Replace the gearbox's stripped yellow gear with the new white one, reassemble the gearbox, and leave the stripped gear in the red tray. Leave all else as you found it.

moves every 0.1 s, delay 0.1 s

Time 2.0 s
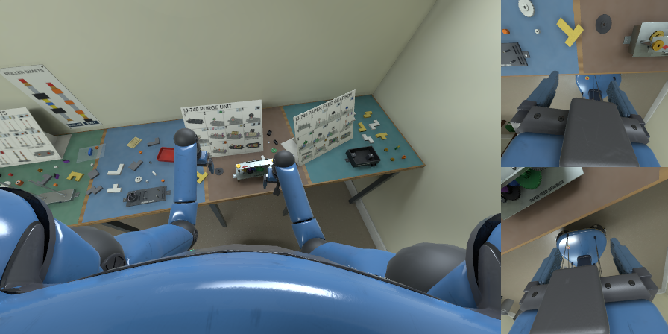C560 R530701337500600500600500495094e550653260 L444686351500600500600500495094e446651274

hold
B503501504
B509505516
B517510530
B523514542
B527517548
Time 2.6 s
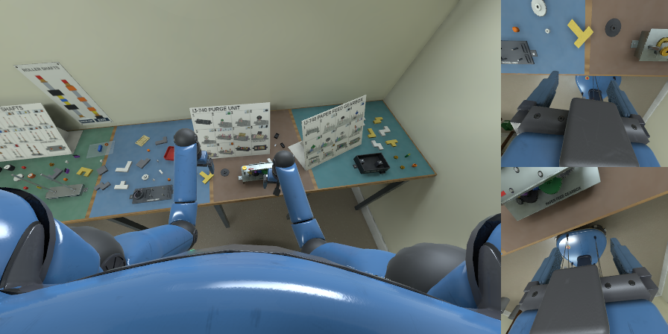C560 R530701338500600500600500495094e549653262 L444686351500600500600500495094e445651276

R497501503 B528517549
B525515544
B519511535
B511507522
L503496495
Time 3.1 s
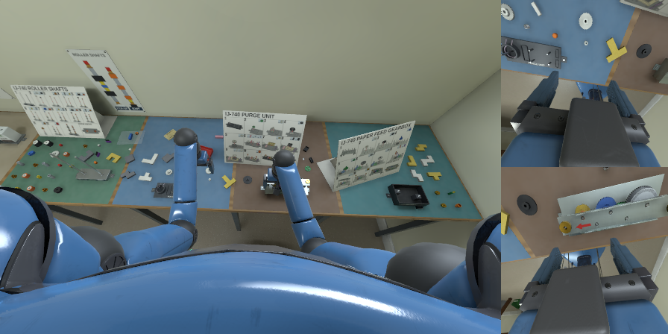C560 R531701336500600500600500495094e551653259 L445687350500600499600499495094e447651273

hold
hold
hold
hold
hold
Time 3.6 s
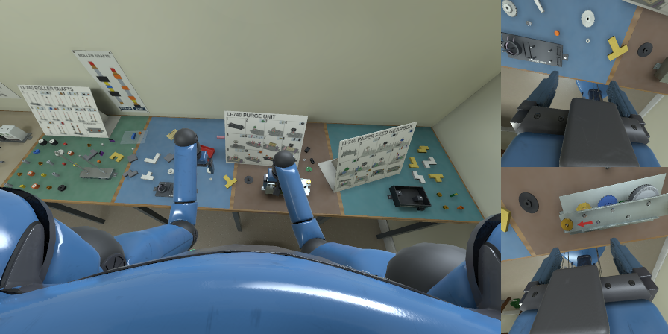C560 R530701337500600500600500495094e549653261 L444686351500600500600500495094e446651275

hold
hold
hold
hold
R504499501500505500460 L507501499500507500460
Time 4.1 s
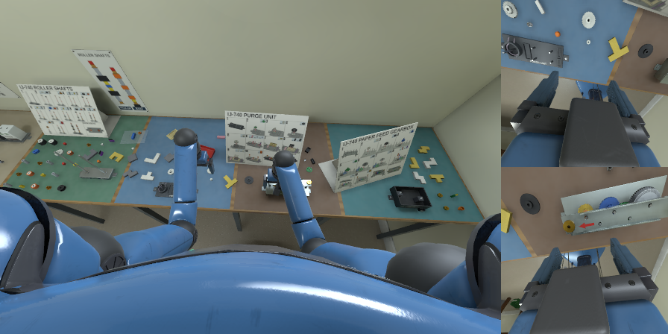C560 R530701337500600500600500495094e550653261 L444686351500600500600500495094e446651274

R506499503500511500460 L514502500500514500460
R507498503500513500460 L517503500500517500460
R508498502500513500500 L518503500500518500500
R508498502500514500500 L519502499500518500500
R508498502500514500472 L519502499500518500470
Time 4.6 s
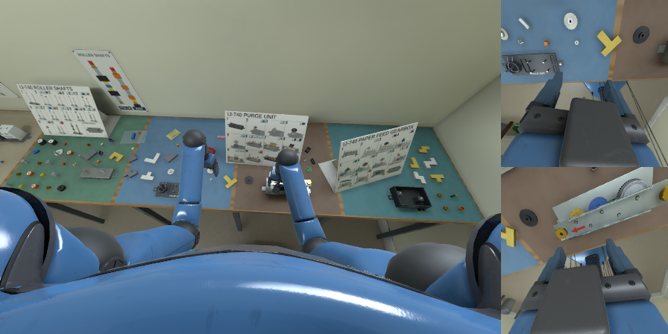C560 R534700338500600500596500471064e551653261 L454688350500600500593500464066e448651273

R508498503500513500500 L518503499500518500500
R508498503500513500500 L518503499500518500500
R508498503500514500500 L518503499500518500500
R508498503500514500500 L518502500500518499500
R508498502500513500500 L519502500500517499500
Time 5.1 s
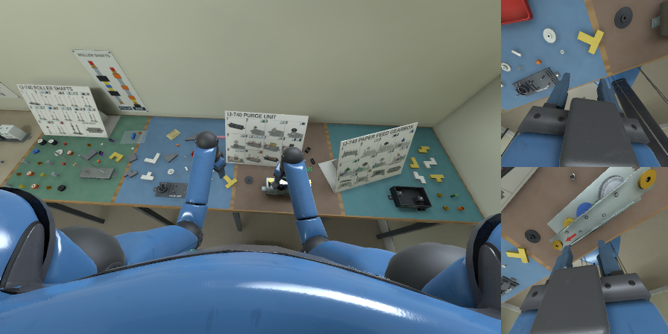C560 R539699340500600500585500447050e551652262 L464690350500600500575500434054e451651274

R508498502500513500500 L519502499500517500500
R508498503500514500500 L518503499500518500500
R508498503500514499500 L518503499500518500500
R508499502500513499500 L518503499500518500500
R508499502500513500500 L518502499500518500500
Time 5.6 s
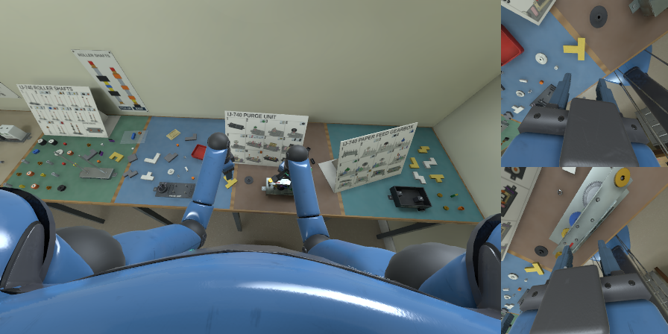C560 R544699341500600500568500427050e552652263 L474691349500600500548500412050e454650274

R508498502500514500500 L519502499500518500500
R508498502500514500500 L519503499500518499500
R508498502500513500500 L518503500500518499500
R508498503500513500500 L518502500500518500500
R508498503500513500500 L518502499500518500500
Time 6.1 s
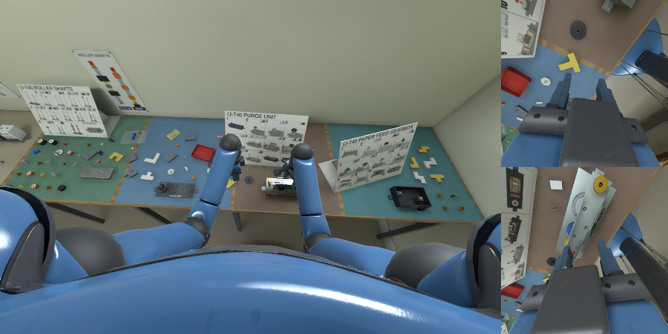C560 R548698343500600500546500411050e553652264 L485693349500600500514500401050e457650276

R508498502500514500500 L518503499500517500500
R508498502500514500500 L518503499500517500500
R508498503501513500500 L519502499500518500500
R508499503500513500500 L519502499500518499500
R508498502500514500500 L518502500500518499500
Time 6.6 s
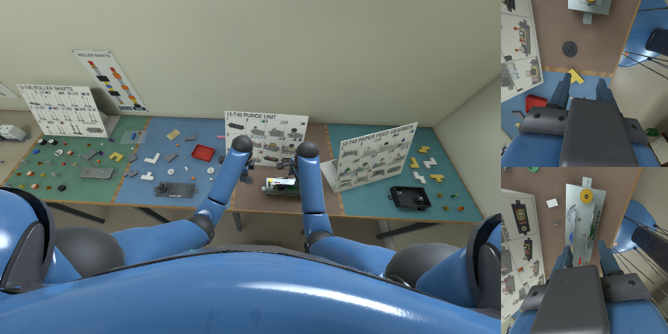C560 R553697344500600500521500402050e554652266 L495694349500600500480500402050e461649278

R508498502500514500500 L518503499500518500500
R508498502500513500500 L518503499500518500500
R507498503500512499500 L517502499500517500500
R507499502500511499500 L515501500500514500500
R504499501500507500500 L509501500500508500500
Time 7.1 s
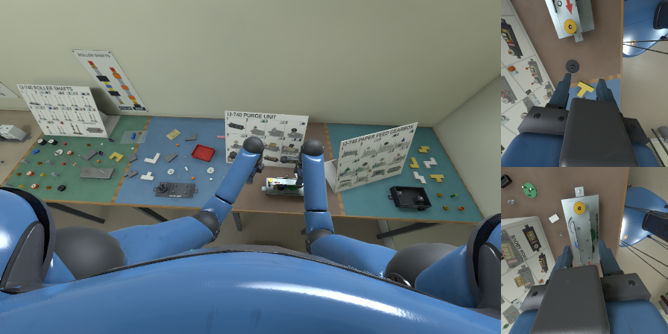C560 R557696346500600500497500400050e555651267 L505696348499600500449499414050e465647280

hold
hold
hold
hold
hold
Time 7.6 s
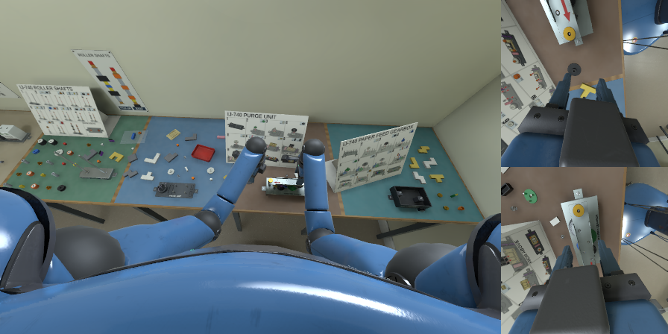C560 R557696346500600500495500400050e555651267 L505696348500600500448500415050e465647280

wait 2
R507502499500507500480 L508501499500507500480
R513503499500514500500 L517503499500514500500
R517504499500517500500 L522504499500517500500
R518504499500518500500 L523504499500518500500
R516504499500518500500 L522504500501518499500
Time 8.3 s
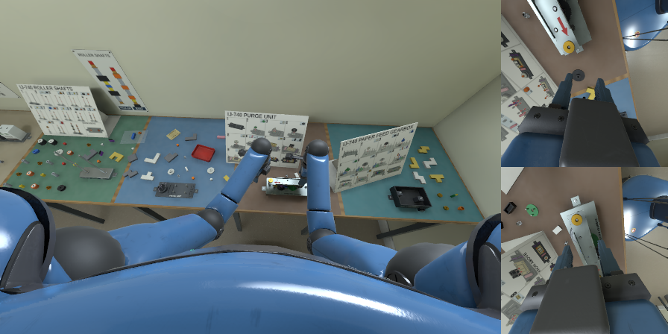C560 R563697345500600500474500403036e557651267 L513698348499600500431499428031e470645282

R512504499500517500500 L519504500500518499500
R510503499500517500500 L516503499500518500500
R509504499500517500500 L513504499500516500500
R511510499500511499500 L513510499500510499500
R512516499 L513516500
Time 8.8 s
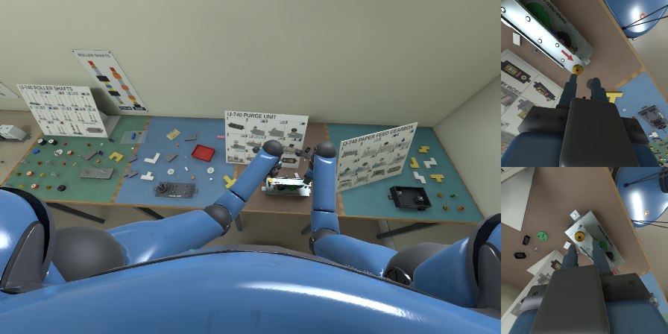C560 R570700345500600500444500417030e558651267 L522700348500600500412500453030e474643285

R508518499 L509517500
R503515499 L503514500
R500508500 L500508500
hold
hold
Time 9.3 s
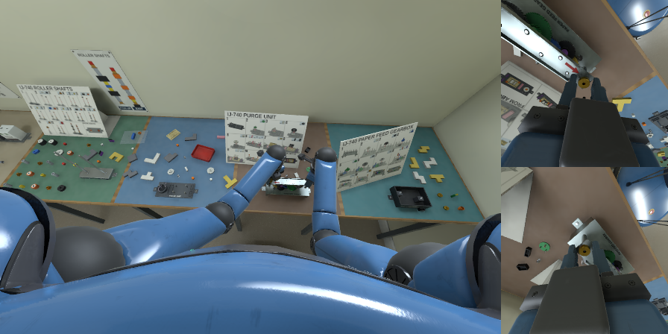C560 R572707345500600500444500417030e558651266 L525708347500600500411500454030e475642285

hold
hold
R500500499500500500470 L501500500500500500470
hold
hold
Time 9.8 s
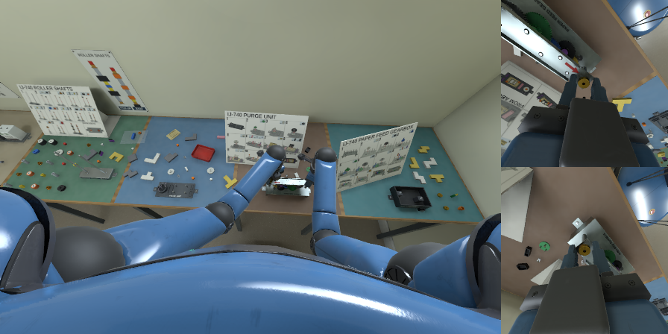C560 R572707345500600500444500417030e558651266 L525708348500600500411500454029e475642285

hold
hold
hold
R499499499500496501500 L500500500500496500500
R499499499500477501500 L500500500500477500500
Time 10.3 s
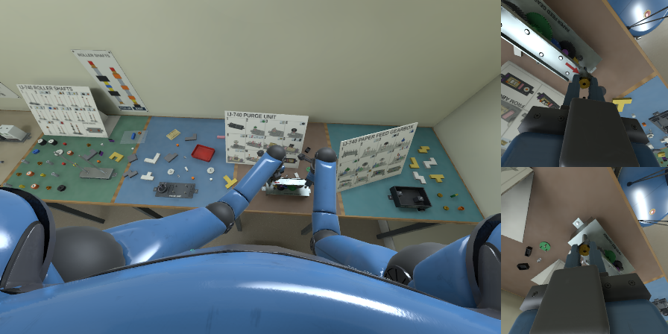C560 R572707345501600500444500417020e558651266 L525708348500600500411500454021e475642285

R499499499500457500500 L500500500500457500500
R499499499500448500500 L500500500500449500500
R499499499500447500500 L500500500500447500500
R499500499500447500500 L500500500500446500500
R499500499500446500500 L500500500500447500500
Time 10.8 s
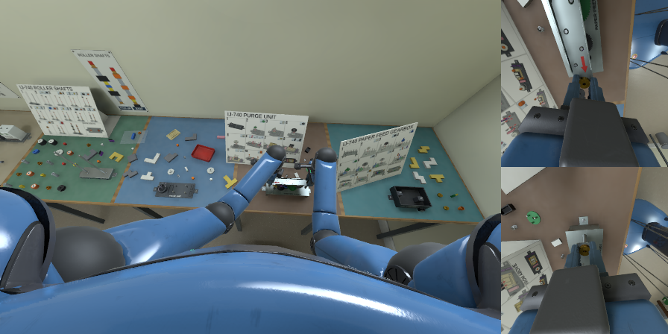C560 R572707345500600500524500403020e558651266 L525707348500600500476500403021e475642285

R499500498500446500500 L500500500500447500500
R499500498499446500500 L500500499500447500500
R499500498499446500500 L500500499500447500500
R500500498499446500500 L500500499500447500500
R500500498499446500500 L500500499500447500500
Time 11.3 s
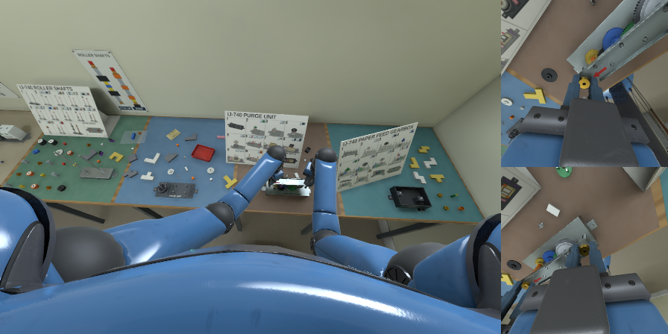C560 R572707345500600501592500461020e558651266 L525707347500600500563500422021e475642285

R500500498500446500500 L500500499500446500500
R500500498500446499500 L500500499500446500500
R500500498500446499500 L500500499500447500500
R501500498500446499500 L500500499500447500500
R501500498500446499500 L500500499500447500500
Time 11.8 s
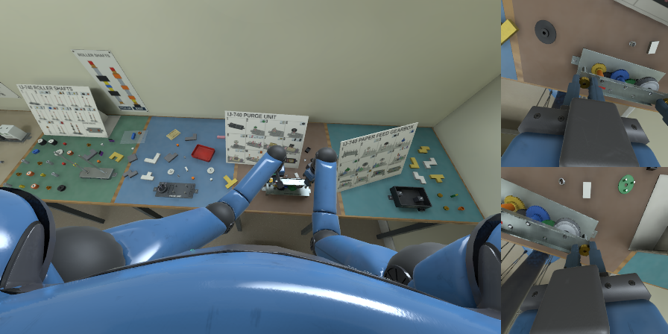C560 R572707345499600500575500566020e558651266 L526707347500600500597500523021e476642285

R501500498500446499500 L500500499500447500500
R501500498500446499500 L500500499500447500500
R501500499500447499500 L500500499500447500500
R501500499500446499500 L500500499500446500500
R501500499500446500500 L500500499500446500500
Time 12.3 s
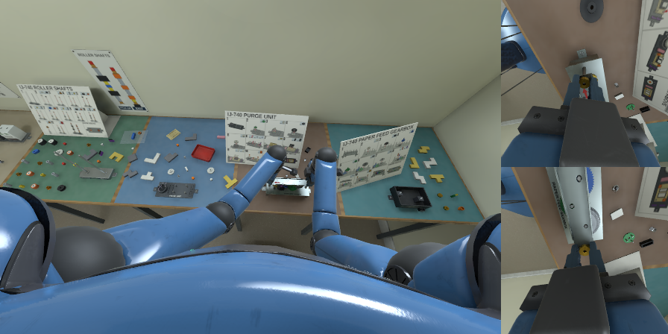C560 R572707345500600500482500598020e558651266 L526707348500600500531500595021e476641285

R501500499500447500500 L500500499500447500500
R501500499500447500500 L500500499500447500500
R501500499500450500500 L500500499500451500500
R501500499500469500500 L500500499500470500500
L500500500501489500500
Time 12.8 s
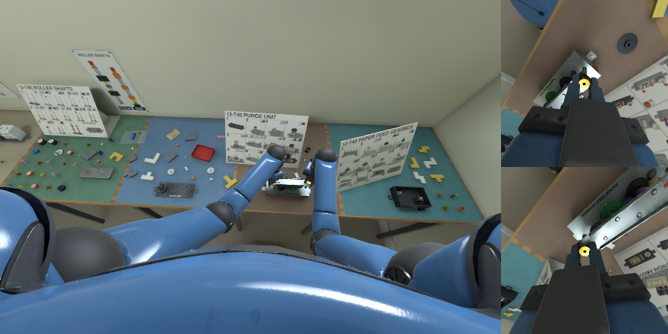C560 R572707345500600500409500542020e558651266 L525707348500600500441500580021e476641286

hold
hold
R501500500500500500510 L500500500500501500510
R501500500500500500508 L500500500500501500508
hold
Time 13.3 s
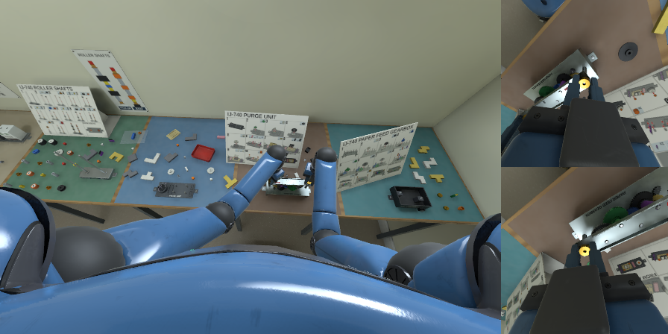C560 R572707345500600500407500538020e558651266 L526707348500600500437500578021e476641286

hold
hold
hold
R499500500501504500500 L500500499500503500500
R499499500500524500500 L500500499500523500500
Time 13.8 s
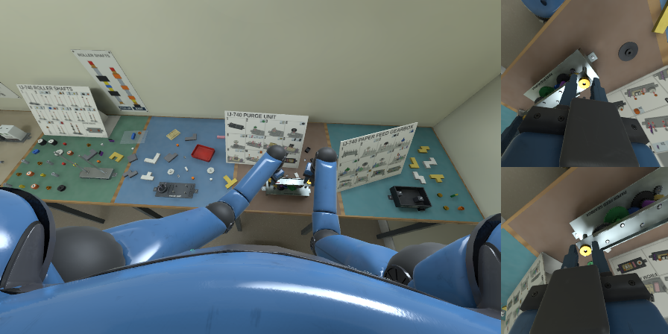C560 R572707345500600500408500539028e558651266 L525707348500600500438500578029e476642285

R500499499500544500500 L500499500500544500500
R500500500500552500500 L500499500500552500500
R500500500500554500500 L500500500500554500500
R500499500500554500500 L500500500500554500500
R500500500500554500500 L500499500500554500500
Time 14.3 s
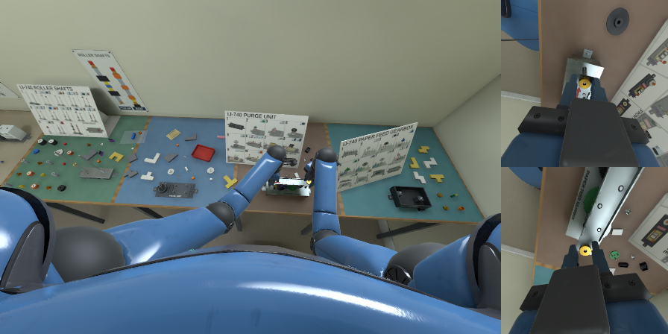C560 R572707345500600500470500595028e558651266 L525708348500600500519500598029e476642285

R500500500500554500500 L500499500500554500500
R500499500500554500500 L500500500500554500500
R500499499500554500500 L500500500500555500500
R500500499500554500500 L500499500500554500500
R500500500500555500500 L500499500500554500500
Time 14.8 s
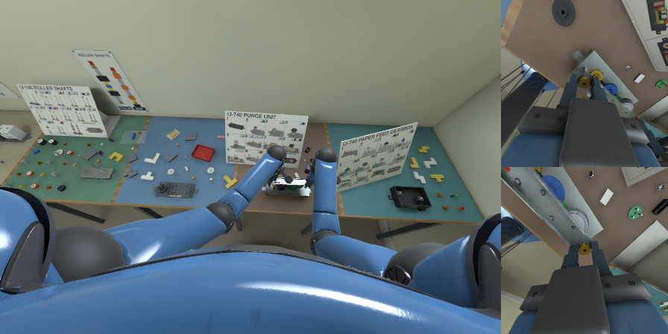C560 R573707345500600500567500574028e558652266 L525707348500600500594500533029e476642285

R499499500500555500500 L500500499500554500500
R499499500500554500500 L500500499500554500500
R500500500500554500500 L500500500500555500500
R500500500500554501500 L500499500500554500500
R500499500500554501500 L500499500500554500500
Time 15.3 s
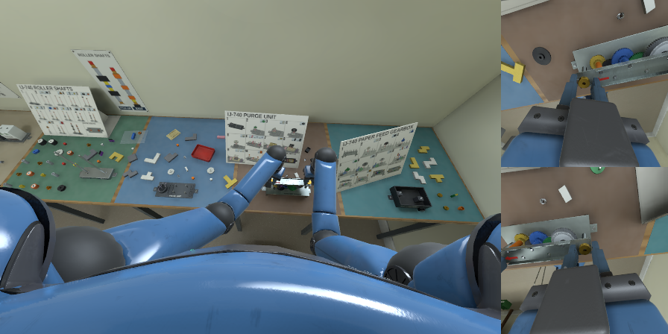C560 R572707345500600500598500479028e558651266 L525707348500600500576500435029e476642285

R500499500500554500500 L500500500500554500500
R500500500500554500500 L500500500500554500500
R500500500500554500500 L500499500500554500500
R500500499500554500500 L500499500500554500500
R500499499500554500500 L500500500501554500500
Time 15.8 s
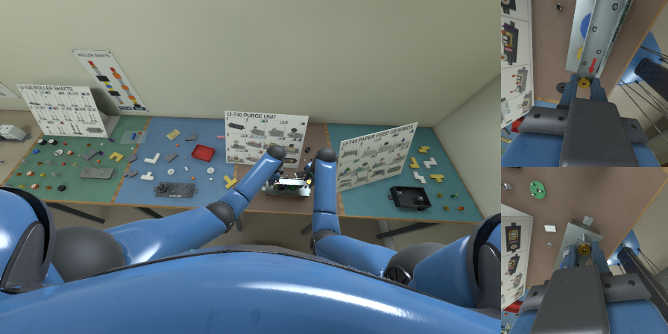C560 R572707345500600500531500405028e558651266 L525707348500600500482500402029e476641286

R500499500500554500500 L500500499501554500500
R500500500500554500500 L500500499500555501500
R500500500500554500500 L500499500500555501500
R500500500500554500500 L500499500500554500500
R500499500500554500500 L499500500500554500500
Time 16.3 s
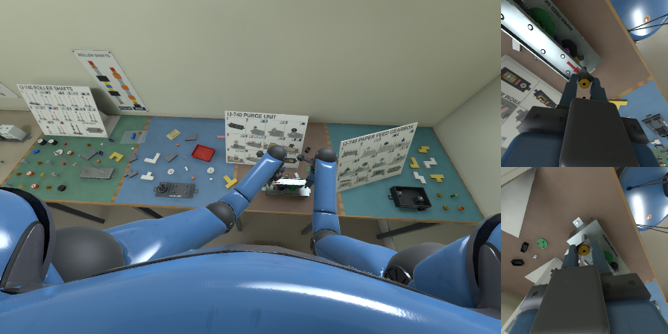C560 R572707345500600500434500425028e558651266 L526707348500600500406500466029e476642285

R500499500500554500500 L499500500500554500500
R500500500500551500500 L500500500500550500500
R500500500500531500500 L500500500500531500500
R500500500500510500500 L500499500500511500500
hold
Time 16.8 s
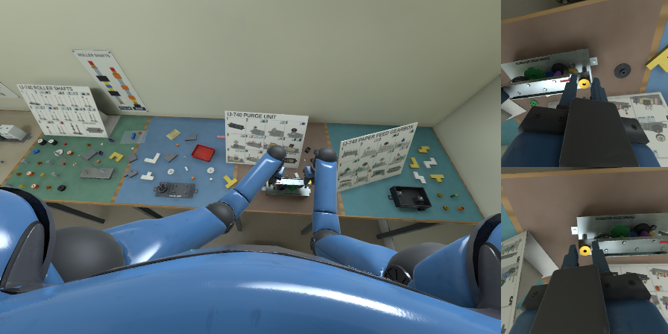C560 R572707345500600500400500495028e558651266 L525707348500600500410500544029e476642285

R500499499500500500471 L500500500500499500471
hold
hold
hold
R500500500
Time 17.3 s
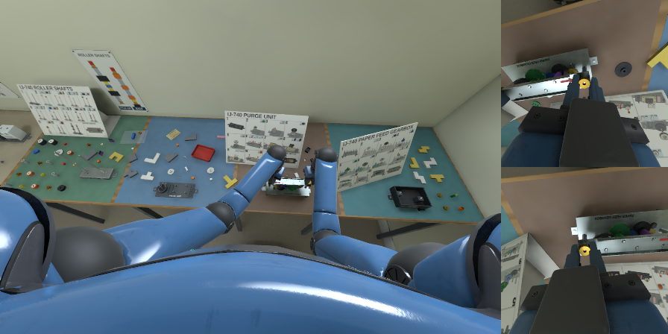C560 R572707345500600500400500495020e558651266 L525707348500600500410500544021e476641285

hold
R500500500500496499500 L500499500500497500500
R500500500500477499500 L500499500500477500500
R500500500500456500500 L500499500500456500500
R500500500500448500500 L500499500500448500500
R500500500501446500500 L500499500500446500500
